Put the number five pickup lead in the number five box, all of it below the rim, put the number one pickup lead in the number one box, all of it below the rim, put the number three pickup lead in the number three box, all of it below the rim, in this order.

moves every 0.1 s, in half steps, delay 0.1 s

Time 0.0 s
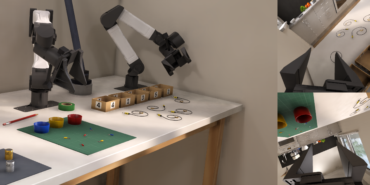C513 R458595638584547471538488592075 L556586760546541421424564490075

hold
L499500494504504498500
L497504474520522484500
L494512440546552463500
L484526405574592436500
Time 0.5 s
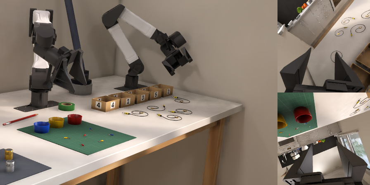C513 R458595638584547471538488592075 L555587757541546421428569503075

L469546377591634410500
L450566365593668392500
L435574362587690386500
L424568369573694394500
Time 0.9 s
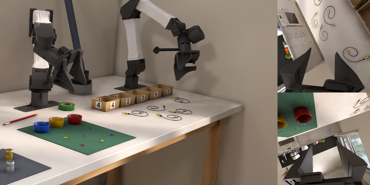C513 R458595638584547471538488592075 L549596733509576435523562575075

L421552382561680411500
L428536411544638437500
L450520449525582465500
L478508482511532487500
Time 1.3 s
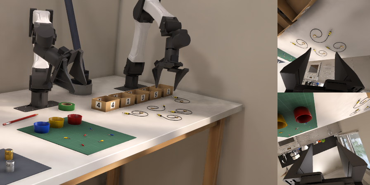C513 R458595638584547471538488592075 L536605712501593464599503511075

L498502496
hold
L500502498500500500500
L502508498500500500470
L504526500
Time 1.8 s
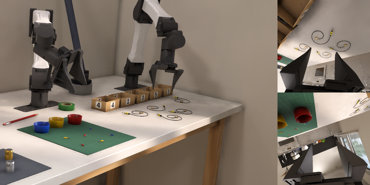C513 R458595638584547471538488592075 L534605711501594467600500503075

L500540500
L498538502
L502524502
hold
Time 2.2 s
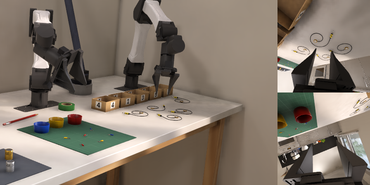C513 R458595638584547471538488592075 L534610710501594467600500503045

hold
L500504500
hold
L502512502502502498500
L504530500503504494500
L506544499505504491500
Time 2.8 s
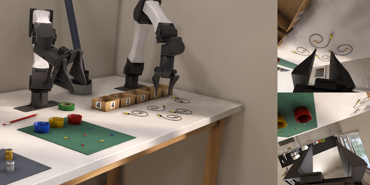C513 R458595638584547471538488592075 L535612710501594467600500503045

L502544500
L500538500502502498500
L500530500
L500528500
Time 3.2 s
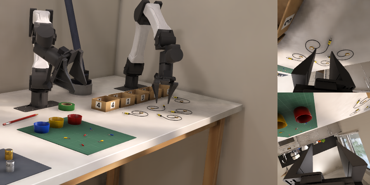C513 R458595638584547471538488592075 L535619710504595468600496501045

L498528500
L498524502
L500516502
L498514502502502498460
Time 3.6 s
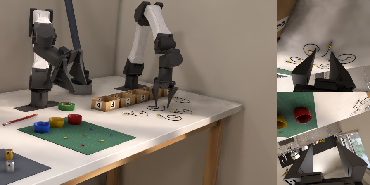C513 R458595638584547471538488592075 L536623710504595468600496502045

L500514502502502498460
L502514504502502500466
hold
L500516504
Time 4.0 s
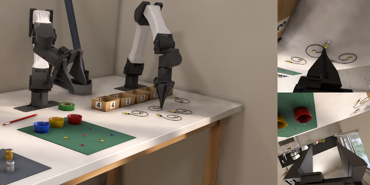C513 R458595638584547471538488592075 L535623710504595468600496501000

hold
L504508504
L502490504
L500470504
L504454502
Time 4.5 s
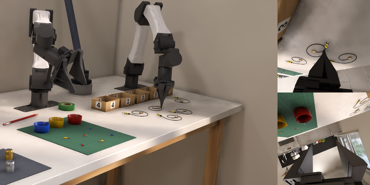C513 R458595638584547471538488592075 L535622710503595469600497500000

L504450498
L504460496498500496500
L504476498
hold
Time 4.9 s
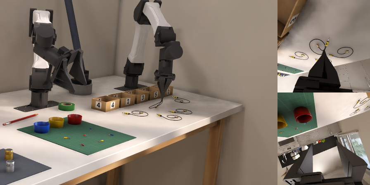C513 R458595638584547471538488592075 L535615710504595469600496500000

hold
L500494498
hold
hold
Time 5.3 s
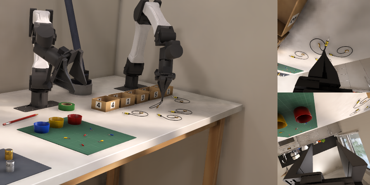C513 R458595638584547471538488592075 L535614710504595469600496500000

hold
L499474510500498498500
L494454523500496498500
L488430535500496496500
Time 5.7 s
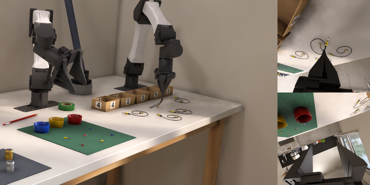C513 R458595638584547471538488592075 L535612712504595470600496501000

L484420544502494496500
L480420556502494496500
L477430567502492496500
L472444581504492496500
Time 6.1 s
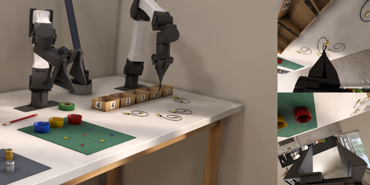C513 R458595638584547471538488592075 L532598721508595471600493505000

L471464591504492496500
L468484600504492496500
L468498600504490496500
L471504588504492498500
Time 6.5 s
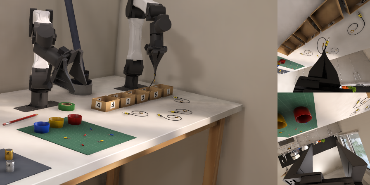C513 R458595638584547471538488592075 L526592739512595473599490510000

L477504569504494498500
L483502546
L489502529502498498500
L495502515
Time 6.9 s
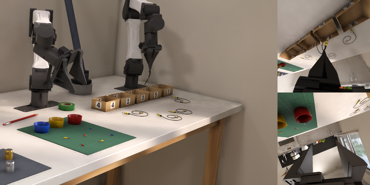C513 R458595638584547471538488592075 L522592751515596475598488513000

hold
hold
hold
L503520508506500501500
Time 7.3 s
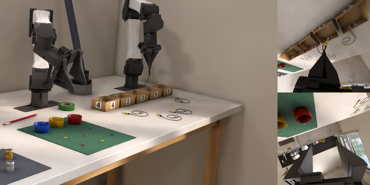C513 R458595638584547471538488592075 L522592752515596475598488514000

L505544514512498501500
L508566519520498502500
L512576521522496502500
L514578517521492504500
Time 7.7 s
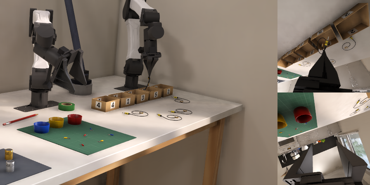C513 R458595638584547471538488592075 L523601754514598484598488513000

L511574511517488506500
L509566509511482507500
L507558509507478507500
L505546508503478508500
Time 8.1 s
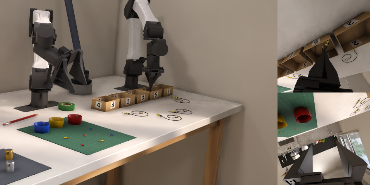C513 R458595638584547471538488592075 L525615756511599494597490522000

L501534506501484506512
L498520504
hold
hold
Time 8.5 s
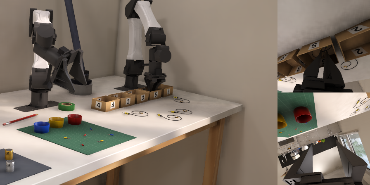C513 R458595638584547471538488592075 L525620757509599495595493530012

hold
hold
hold
hold
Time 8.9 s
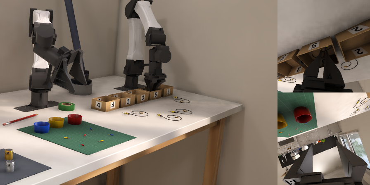C513 R458595638584547471538488592075 L526620757509599495595492530012

hold
hold
hold
hold
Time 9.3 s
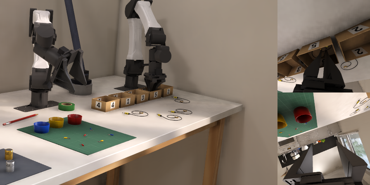C513 R458595638584547471538488592075 L526620757509599495595492530012

hold
hold
hold
hold
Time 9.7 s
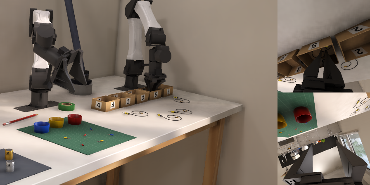C513 R458595638584547471538488592075 L526620757509599495595492530012

hold
hold
hold
hold
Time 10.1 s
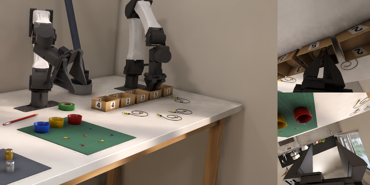C513 R458595638584547471538488592075 L526620757509599495595492530012

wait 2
L496500504
L496478504
L496450502
L499422492
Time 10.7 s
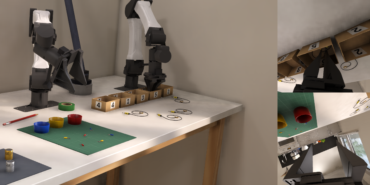C513 R458595638584547471538488592075 L525619757509600496595493530012

L506412481498496500504
L511434471496486498500
L516464462493476495504
L523490449493466493500
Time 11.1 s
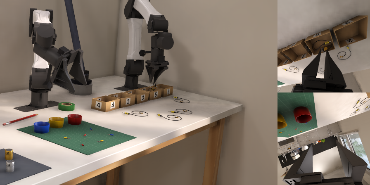C513 R458595638584547471538488592075 L527604754510599495594492534016

L532498436491460491505
L536500426489460491500
L538500424489460491504
L540502423491460491500
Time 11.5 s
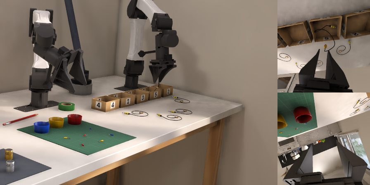C513 R458595638584547471538488592075 L532603743516598493582490556025

L540502425491458489505
L542502425491458489500
L542500425491458489504
L537502430491460491500
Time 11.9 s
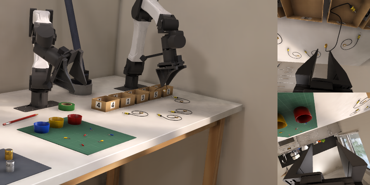C513 R458595638584547471538488592075 L539603728525597493563490577034

L536504438489458491505
L531504449491458491500
L527506451491460491500
L532514440491466491500
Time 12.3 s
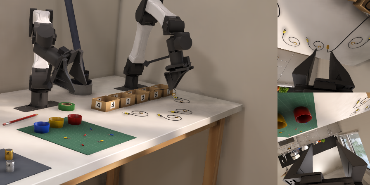C513 R458595638584547471538488592075 L546604716532594494539492592043

L535524428493474493500
L533536432495478494500
L525540449495480494500
L517534470498484496500
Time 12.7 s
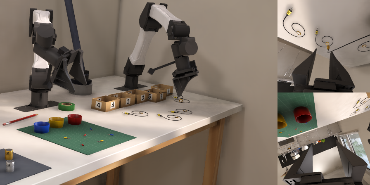C513 R458595638584547471538488592075 L552608703538592497519496598043

L510522481498490496500
hold
hold
hold
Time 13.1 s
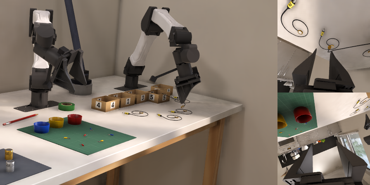C513 R458595638584547471538488592075 L554612699540592499511497599043

L502502496
hold
L502504496
L497516494502506500500
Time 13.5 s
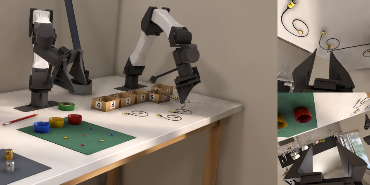C513 R458595638584547471538488592075 L554612699540592499511497599043

L493532491504512498500
L491542493504512498500
L494542497502508500500
L498536498502504500500
